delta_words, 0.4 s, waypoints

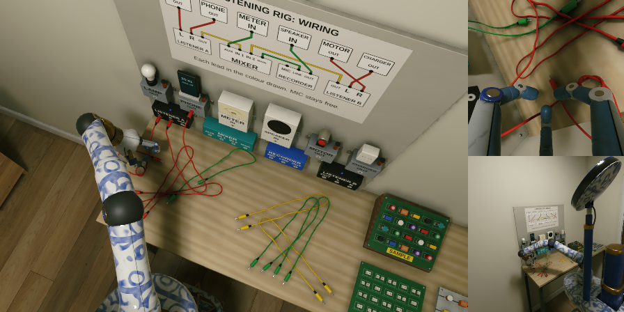R -265 1223 508, 55 83 1, -83 55 2, 27, tips 0 -22 133, 19 11 133, -18 11 133. Base. Camera 1282, 1 93 38, 100 -1 0

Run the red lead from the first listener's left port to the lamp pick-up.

R left 1 down 5 away 13 cw 11 tipleft 4 open 1t500500501i500500500m500500500 B500500500
